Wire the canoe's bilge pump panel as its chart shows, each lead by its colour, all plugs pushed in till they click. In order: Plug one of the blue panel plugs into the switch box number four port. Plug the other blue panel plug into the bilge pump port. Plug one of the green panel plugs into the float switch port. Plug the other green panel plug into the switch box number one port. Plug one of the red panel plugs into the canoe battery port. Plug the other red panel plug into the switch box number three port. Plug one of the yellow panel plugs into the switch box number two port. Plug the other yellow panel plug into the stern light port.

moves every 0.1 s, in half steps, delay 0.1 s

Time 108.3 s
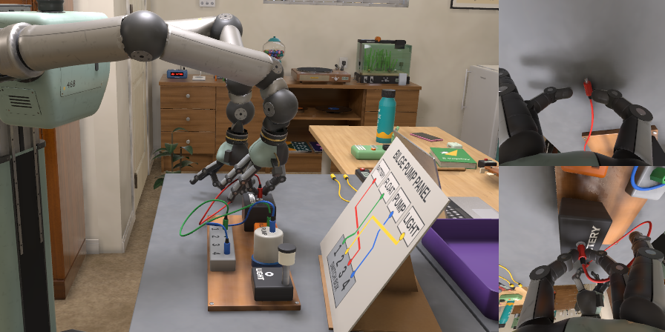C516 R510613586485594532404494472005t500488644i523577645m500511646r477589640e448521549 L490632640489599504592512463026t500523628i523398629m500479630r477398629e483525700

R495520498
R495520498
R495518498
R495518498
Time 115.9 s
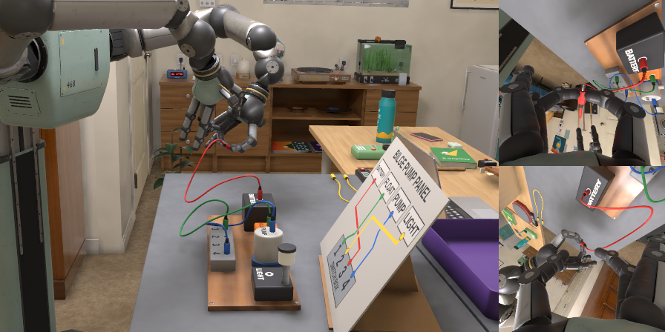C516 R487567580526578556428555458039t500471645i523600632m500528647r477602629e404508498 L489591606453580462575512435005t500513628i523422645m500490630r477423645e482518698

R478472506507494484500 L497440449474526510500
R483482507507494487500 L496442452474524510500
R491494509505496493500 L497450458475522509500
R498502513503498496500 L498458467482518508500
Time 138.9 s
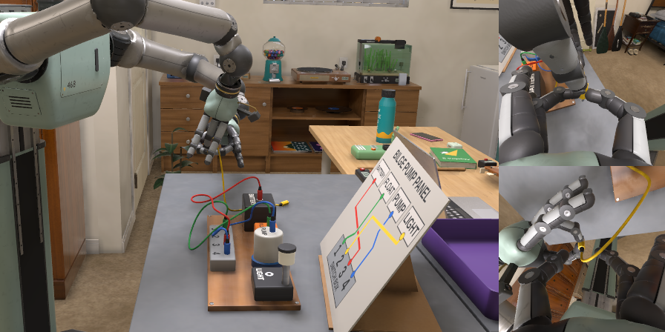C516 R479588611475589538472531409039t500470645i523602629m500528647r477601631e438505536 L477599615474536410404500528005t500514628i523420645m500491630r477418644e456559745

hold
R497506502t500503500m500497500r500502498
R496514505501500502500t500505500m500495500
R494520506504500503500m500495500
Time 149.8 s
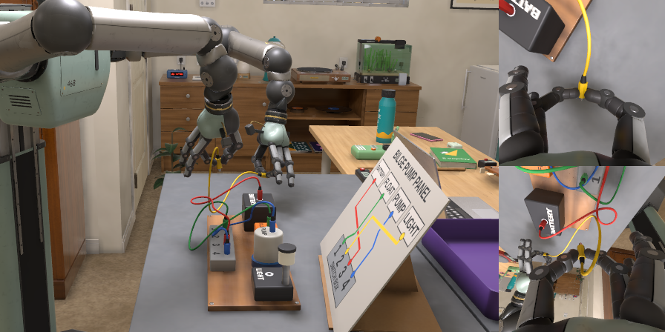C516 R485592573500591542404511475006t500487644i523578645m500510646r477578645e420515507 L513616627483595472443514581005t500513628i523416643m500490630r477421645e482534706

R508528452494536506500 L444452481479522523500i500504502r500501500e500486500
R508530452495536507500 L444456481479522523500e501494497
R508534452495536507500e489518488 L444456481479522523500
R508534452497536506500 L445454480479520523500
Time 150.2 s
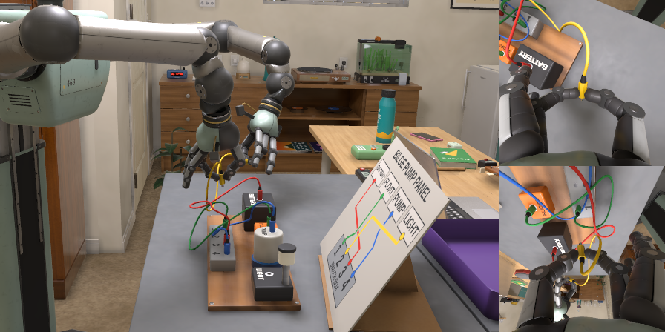C516 R487598562506592539400506502006t500487644i523578645m500510646r477578645e416519503 L500606622462584462453518586005t500513628i523420644m500490630r477422645e481530708

R507534455496534505500 L445454480479520523500
R504542459496530505500 L444456481479522523500e505494484
R503542469496524505500 L445454480479522523500e505488481
R503542480497516504500 L451460482480518522500e503494480
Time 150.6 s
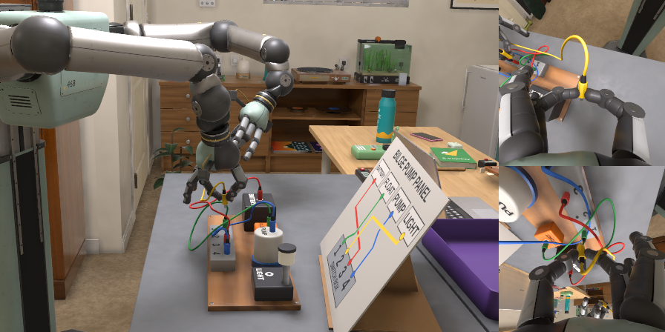C516 R489608551511594534404501529006t500487644i523578645m500510646r477578645e414524500 L487594617440568457465526590005t500513628i523421645m500490630r477422645e481528706

R501536490498508501500 L458468487485516518500e506502483
R501526497 L467476491488512511500
R498514501 L478484494493506508500
R497506502 L487492498496504505500
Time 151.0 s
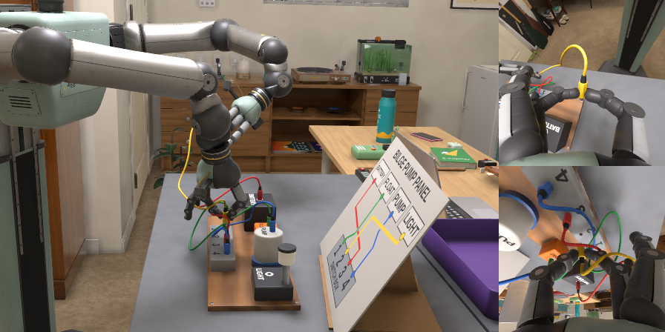C516 R490615549512594532406500534006t500487644i523578645m500510646r477578645e414527500 L480589614430557457471531590005t500513628i523421645m500490630r477422645e482529705

R498502501500502500500
hold
R498498501 L498498501
hold
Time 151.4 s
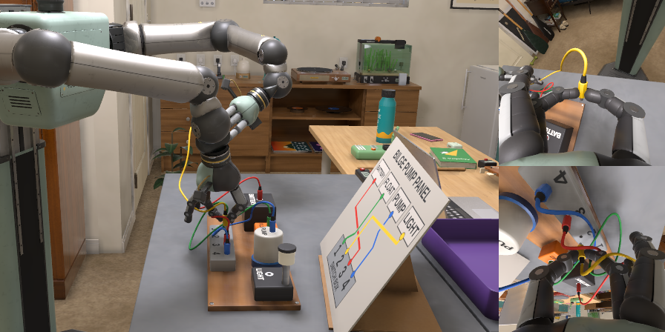C516 R490616549512594532406500535006t500487644i523578645m500510646r477578645e414528500 L478588614428555458471532590005t500513628i523421645m500490630r477422645e482529704

hold
R499496503 L497498502
L497498504
R497498504
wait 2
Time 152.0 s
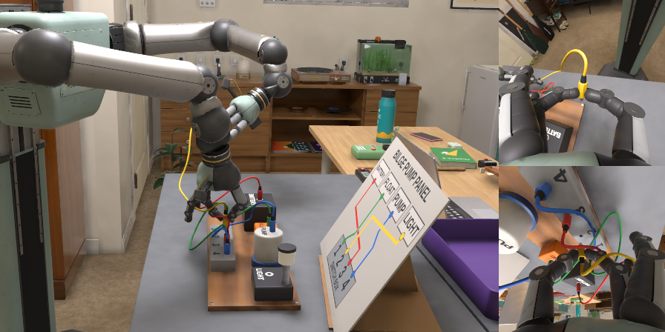C516 R490616549512594532406500535006t500487644i523578645m500510646r477578645e414528500 L478588614428555458471532590005t500513628i523421645m500490630r477422645e482529705

hold
hold
hold
hold
Lt500483489i500501500m500528476
hold
hold
hold
hold
hold
hold
hold
hold
hold
hold
hold
hold
hold
hold
hold
hold
hold
hold
hold
hold
hold
hold
hold
hold
hold
hold
hold
Lm500529475
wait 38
Lt500484490m500529474
hold
hold
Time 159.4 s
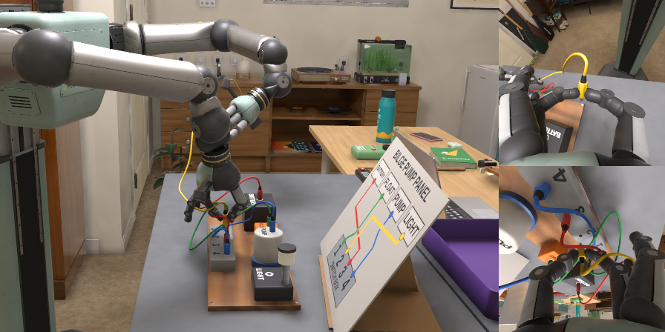C516 R490616549512594532406500535006t500487644i523578645m500510646r477578645e414528500 L478588614428555458471532590005t500513629i523422645m500490630r477422645e482529705

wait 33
R498502501501500502500
R500506500502500503500
R500510500502498503500
R501510502502498503500
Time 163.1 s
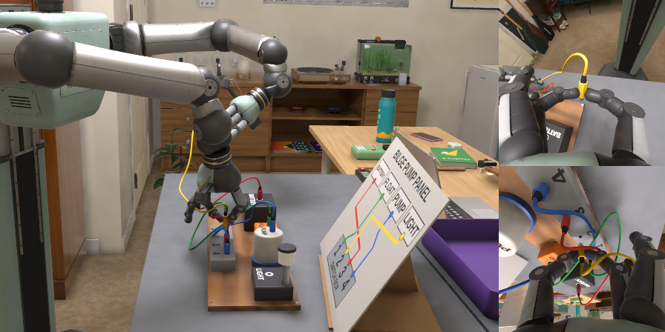C516 R490617549510594533406498534006t500487644i523578645m500510646r477578645e416529501 L478588614428555458471532590005t500513629i523422645m500490630r477422645e482529705

R499510503502500503500
R498510501500502504500
R498510501500500504500
R498508501 Lm500529473
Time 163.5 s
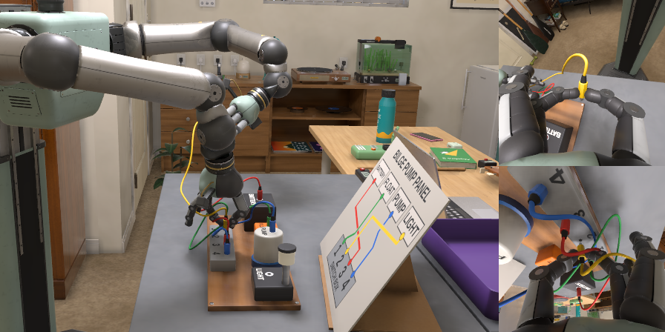C516 R490619549507594534406495534005t500487644i523578645m500510646r477578645e417529502 L478588614428555458471532590005t500513629i523422645m500490630r477422645e482529705

R498510501
R498510501
R497510502
R498512501
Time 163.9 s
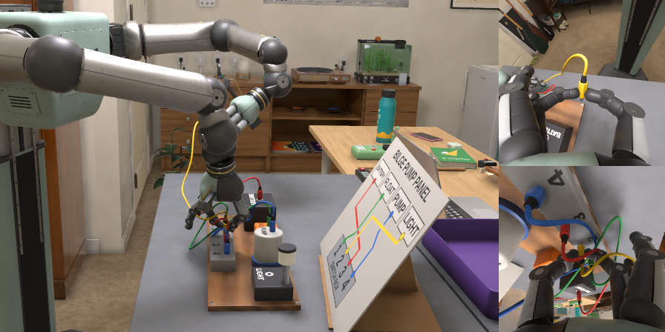C516 R490621549506594534406494534005t500487644i523578645m500510646r477578645e418530502 L478587614428555458471532590005t500513629i523422645m500490630r477422645e482529705

R498514501
R498516501
R498518501
R496520500
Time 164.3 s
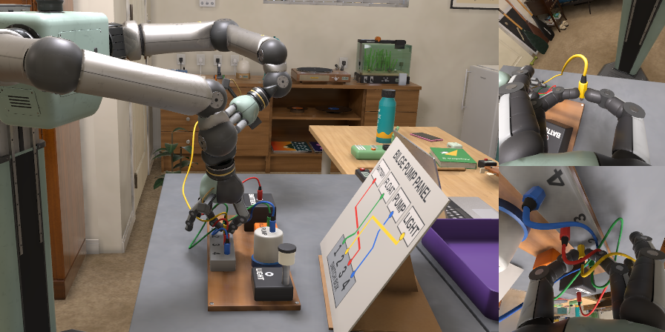C516 R490622550507594534406494534005t500487643i523578645m500511646r477578645e418531503 L478587614428555458471532590005t500513629i523422645m500490630r477422645e482529704

R496522500
R498518501
R497520502
R498498501500500500500
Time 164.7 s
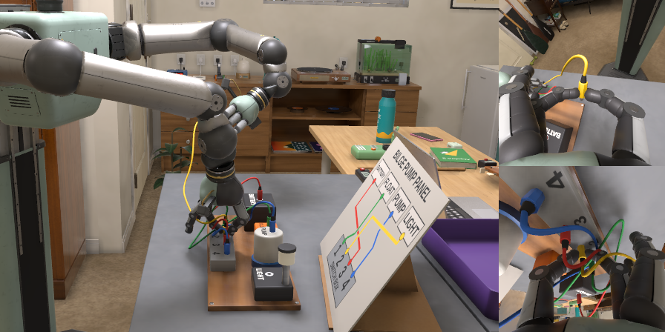C516 R490623549507594534406495534005t500488643i523578645m500511646r477578645e418532503 L478587614428555458471532590005t500513629i523422645m500490630r477422645e482529704

L500500500
hold
hold
hold
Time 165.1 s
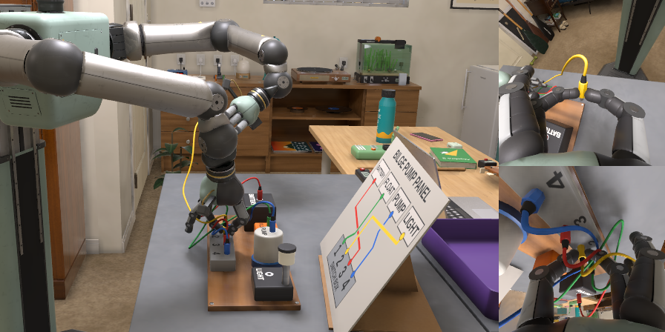C516 R490623549507594534406494534005t500487643i523578645m500511646r477578645e418532503 L478588614428555458471532590005t500513629i523422645m500490630r477422645e482529705

hold
hold
R497498502
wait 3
Rt500525486i500502499m500461473r500502499
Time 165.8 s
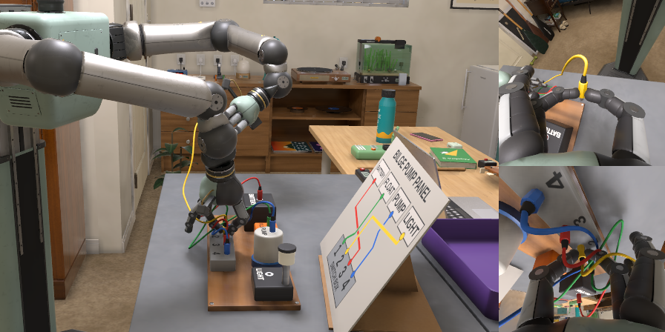C516 R490623549507594534406494534005t500487643i523578645m500510646r477578645e418532502 L478588614428555458471532590005t500513629i523422645m500490630r477422645e482529705

Rt500510495i500511495m500481489r500512494
Rt500490500i500520488m500507499r500520488
R499498503t500484502i500517489m500517501r500518488
R499496503t500482501i500513491m500520501r500513491
R498490501t500488501i500509493m500518501r500508493
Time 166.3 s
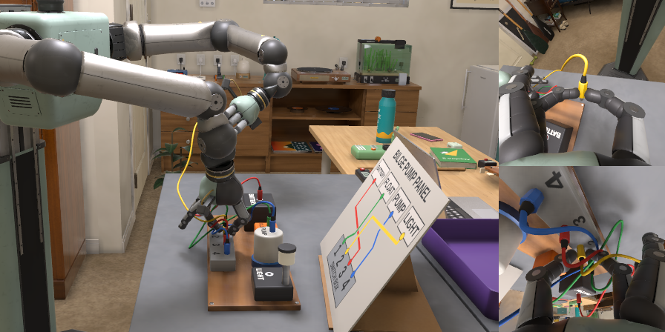C516 R490623550507594534406494534017t500481644i523594636m500516645r477594636e418532502 L478588614428555458471532590005t500513629i523422645m500490630r477422645e482529705

R497478499t500495500m500513500
R497464499i500502498m500509500
R497448502
R496434505t500502500m500501500
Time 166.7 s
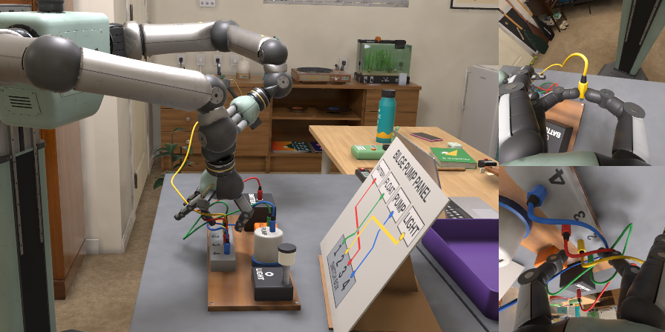C516 R490619549507594534406494534045t500470645i523602629m500533646r477602629e417530502 L478588614428555458471532590005t500513629i523422645m500490630r477422645e482529705

R487426510498498497500t500511498i500497503m500483497r500499501
R476424518496494493500t500520494i500494505m500467491r500497503
R460426531494488490500t500498501i500501500m500501501r500501500
R449430545493484488500t500492502m500509503
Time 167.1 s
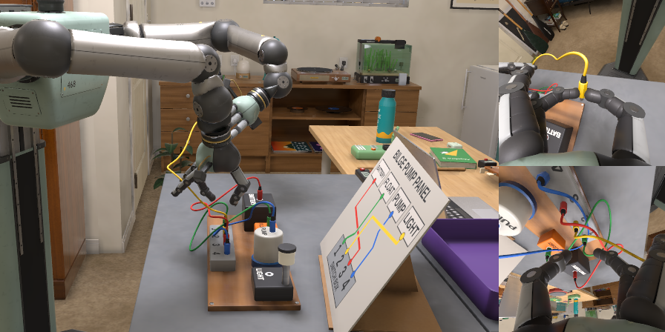C516 R488604551509594533405498532023t500478643i523600631m500519643r477601630e413523500 L478588614428554458471532590005t500513629i523422645m500490630r477422645e482529705

R441434554493480483500t500493503m500510505e472466491
R434438562491478480500t500495501m500504501e469464490
R435442569490476478500t500497500m500502500
R441444570490476478500t500497500
